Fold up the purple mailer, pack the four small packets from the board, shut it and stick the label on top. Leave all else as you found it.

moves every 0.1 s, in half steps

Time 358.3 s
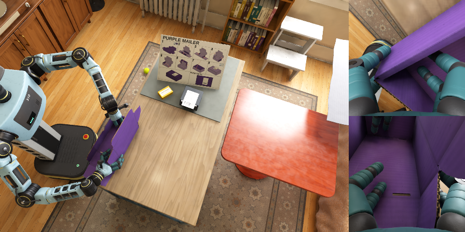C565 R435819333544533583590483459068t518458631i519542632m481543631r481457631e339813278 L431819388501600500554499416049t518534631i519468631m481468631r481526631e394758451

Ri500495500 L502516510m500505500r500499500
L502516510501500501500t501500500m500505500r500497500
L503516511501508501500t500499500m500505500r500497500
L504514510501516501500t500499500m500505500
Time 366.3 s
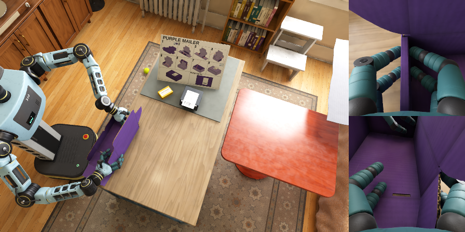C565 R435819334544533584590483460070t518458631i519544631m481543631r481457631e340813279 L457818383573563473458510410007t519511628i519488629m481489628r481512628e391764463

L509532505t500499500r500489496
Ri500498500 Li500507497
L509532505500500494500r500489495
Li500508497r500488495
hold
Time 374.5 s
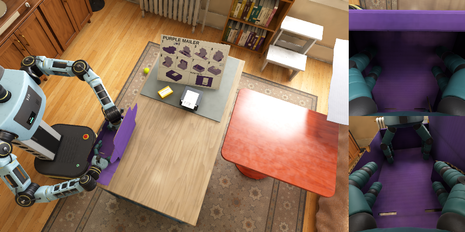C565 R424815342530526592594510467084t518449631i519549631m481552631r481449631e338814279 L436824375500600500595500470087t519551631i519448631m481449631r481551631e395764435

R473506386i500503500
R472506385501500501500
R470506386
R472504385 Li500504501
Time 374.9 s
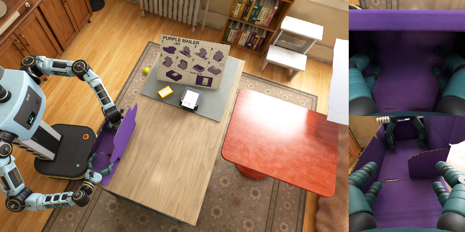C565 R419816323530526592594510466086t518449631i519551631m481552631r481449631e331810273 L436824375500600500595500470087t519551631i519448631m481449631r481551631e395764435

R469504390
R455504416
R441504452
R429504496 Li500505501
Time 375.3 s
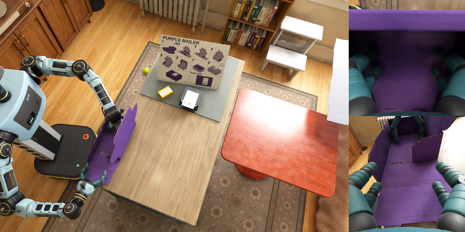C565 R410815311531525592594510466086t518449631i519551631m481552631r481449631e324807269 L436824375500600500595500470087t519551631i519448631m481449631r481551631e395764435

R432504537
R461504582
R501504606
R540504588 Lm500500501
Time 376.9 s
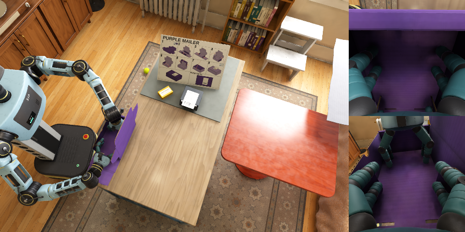C565 R427815347530525592594510467083t518451631i519550631m481552631r481449631e341814281 L436824375500600500595500470086t519551631i519449631m481449631r481550631e394764435

R483492431 Lt500489501i500517501m500517501r500484501
R473482400 Lt500494501i500512501m500512501r500490501
R469476388500502503500 Lt500500501i500504501m500504501r500497501
R469476390500516514500 Lt500502500i500501500m500501500r500501500
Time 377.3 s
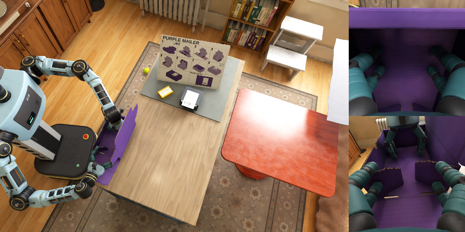C565 R422812332531526592593510465085t518449631i519551631m481552631r481449631e335811275 L436824374500600500595500470073t519545632i519456631m481456631r481543632e394764435

R469478396502530527500 Lt500503500i500499500m500499500r500503500
R469482405502542538500 Li500498500m500498500r500504500
R471482414502544541500 Lt500504500i500497500m500497500r500505500
R483488442504532531500 Li500496500m500496500
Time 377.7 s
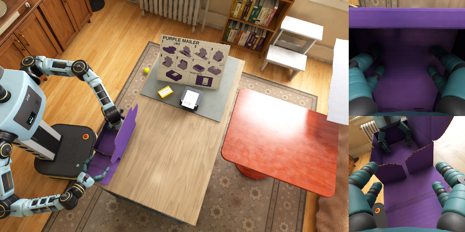C565 R416808316545532583580528446086t518449631i519551631m481552631r481449631e321802265 L436824374501600500595499470073t519545632i519455631m481455631r481543632e394764435

R495494470502518518500 Lt500505500r500506500
hold
Li500496500m500496500
hold
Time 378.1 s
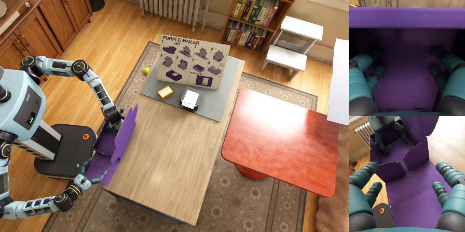C565 R415807314547534581575532443086t518449631i519551631m481552631r481449631e317798262 L436824374501600500595499470074t519545632i519455631m481455631r481548632e394764435

Li500496500m500496500
Re478512506
R508504500e479536519
R507504501e482558533 Li500495500m500495500
R507506501500500500500e487570546
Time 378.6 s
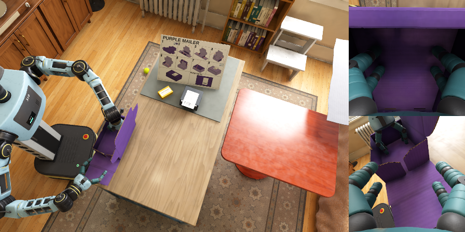C565 R415807314547534581576532443086t518449631i519551631m481552631r481449631e318802265 L436824374501600500595499470074t519545632i519455631m481455631r481549632e394764434

R507506501e493574554
Re493560548 Lr500501499
hold
Lr500501500
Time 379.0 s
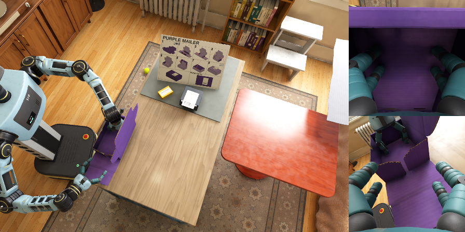C565 R415808314547534581576532443086t518449631i519551631m481552631r481449631e320812272 L436824374501600500595499470075t519545632i519454631m481454631r481549631e394764434

hold
hold
R481518462513528527500
R453532422525558555500e376496506
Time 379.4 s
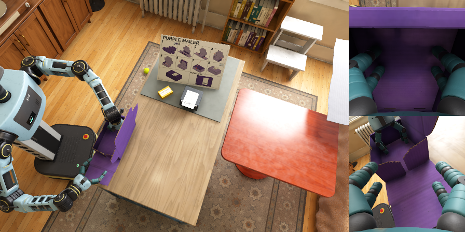C565 R414808313549534580573534441086t518449631i519551631m481552631r481449631e318813273 L436824374501600500595499470075t519545632i519454631m481454631r481550631e394764434

R427542394536580575500
R414544390540590582500
R407540395540592585500
R409544408542590581500
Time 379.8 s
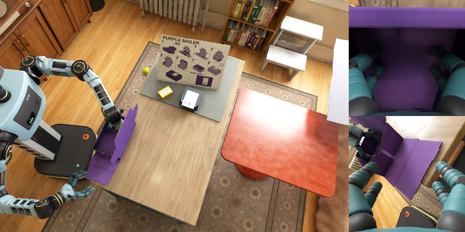C565 R403813297564542564528565430086t518449631i519551631m481552631r481449631e296811274 L436824374501600500595499470075t519545632i519454631m481454631r481550631e394764434

R432576444549576547500
R464618483555562508500
R489652512560552477500
R505658530557546466500
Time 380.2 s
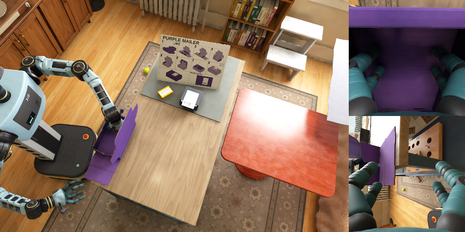C565 R392829288579539547485587454086t518449631i519551631m481552631r481449631e282816290 L436824374501600500595499470075t519546632i519454631m481454631r481550631e394764434

R521618553540534472500
R533566570
R533502559504510496500
R522454535496504502500e472488515
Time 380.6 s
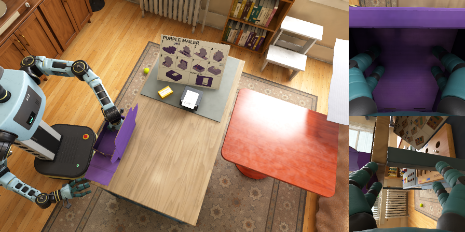C565 R396842297589520540491595471086t518449631i519551631m481552631r481449631e282825308 L436824374501600500595499470075t519546632i519454631m481454631r481550631e394764434

R515416519489502503500
R514394514485498505500i500499500m500499500r500501500
R522380523479496508500t500503500i500493501m500493501r500506501
R535376536475492512500t500508501i500487501m500486501r500513501e505472425
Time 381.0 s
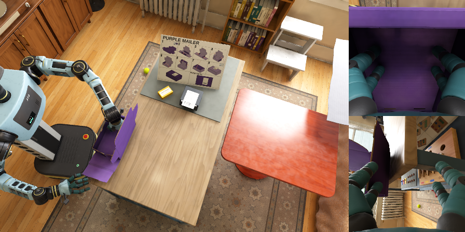C565 R397827299589526538488592464084t518449631i519550631m481550631r481452632e280822302 L436824374501600500595499470075t519546632i519454631m481454631r481550631e394764434

R563378549473492513500t500514500i500478500m500478500r500521500e551486408
R591386561475494512500t500513500i500481499m500481499r500517499
R607402577478494512500t500496499i500508499m500508499r500489499
R608420592482492510500t500494499i500511499m500511499r500484498
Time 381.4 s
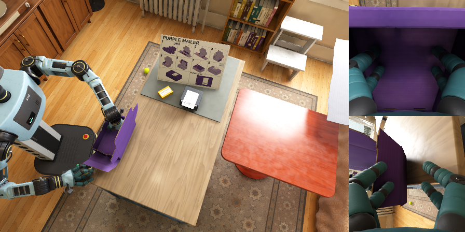C565 R408808308585538537484585450054t518462632i519532632m481532631r481469632e297820285 L436824374501600500595499470076t519546632i519454631m481454631r481550631e394764434

R599446602485492510500t500492499i500514499m500514499r500479498
R589470607486494509500t500499500i500504500m500504500
R573498603483500506500t500501500i500501500m500501500r500491499e611502509
R562516595479506502500t500501500m500499500r500498500
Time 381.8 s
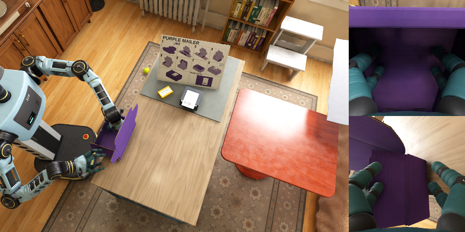C565 R421801323582545536482580443074t518455631i519545631m481545631r481451630e322818278 L436824374501600500595499470076t519546632i519454631m481454631r481550631e394764434

R553528575470510502500t500508500i500487500m500487500r500515501
R547532555460510504500t500517499i500473497m500473497r500531499
R536532537452506510500t500527496i500460490m500460490r500544492
R526530525445502514500t500529492i500460485m500460485r500545486
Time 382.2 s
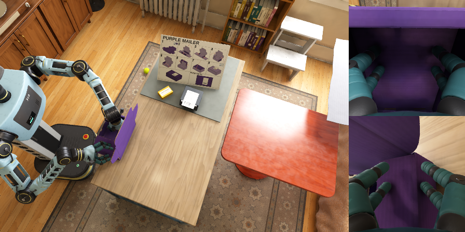C565 R429805333583551524478569431046t518466631i519529631m481530631r481465631e336819284 L436824374501600500595499470076t519546632i519454631m481454631r481550631e394764434

R518532522448500517500t500493501i500514502m500509501r500492501
R515534522452498515500t500487503i500523506m500510502r500481504 L507522498499502501500
R513540521461498518500t500483505i500528508m500515504r500471506e543480505
R512540511464496521500t500497501i500510502m500507502e539470493
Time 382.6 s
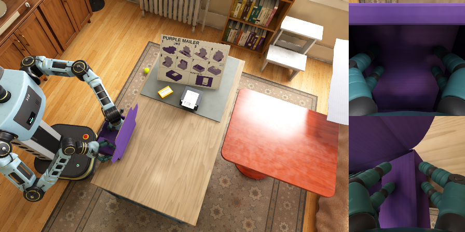C565 R430809336578562507473544415039t518470631i519525630m481532630r481472630e346815286 L436824374501600500595499470080t519548632i519452631m481453631r481550631e394764434

R509536505468496525500m500502501e542460488
R509536503468496528500t500504500i500497500m500496500r500495500e545452488
R510534501472496529500e544452489
R508534500474496530500t500505500i500495500m500490499e542452490
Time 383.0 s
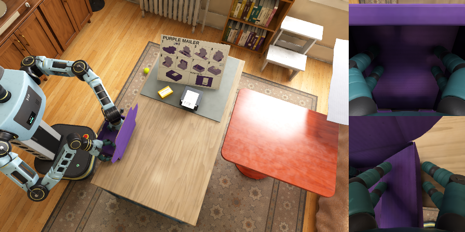C565 R431814336570572496470525408044t518470631i519530631m481535632r481458631e354809285 L436824374501600500595499470080t519548632i519451631m481453631r481550631e394764434

R508532497477496527500t500503499i500494499m500495499r500507500e538454492
R508530497479498527500t500504498i500492498m500493498r500511499e535456495
R510526496482498525500t500506498i500491498m500493498r500513499e530462498
R511522497485498522500r500511500e524468501
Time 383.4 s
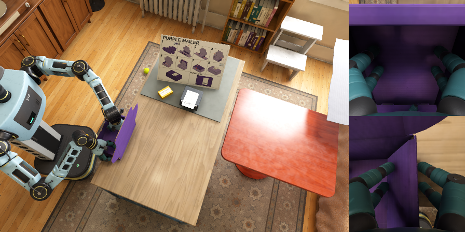C565 R431819336557581487469506405030t518476630i519522630m481526630r481463631e361802285 L436824374501600500595499470080t519548632i519451631m481453631r481550631e394764434

R511514497489498514500t500505500i500495499m500495499r500508499e516476498
R510510498t500505500i500494499m500495499r500507499
Rt500506500i500491498m500494499r500507499
Rt500506499i500489498m500493499r500508499
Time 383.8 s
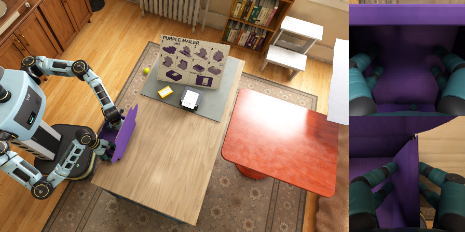C565 R432820335552583483470500405023t518480630i519519629m481521629r481470630e363799286 L436824374501600500595499470080t519548632i519451631m481453631r481550631e394764434

Rt500507499i500488497m500492499r500508499
Rt500508498i500486496m500491498r500508499
Rt500508498m500491498r500507499
R510504501500500500500t500509497i500485494m500490496r500508498
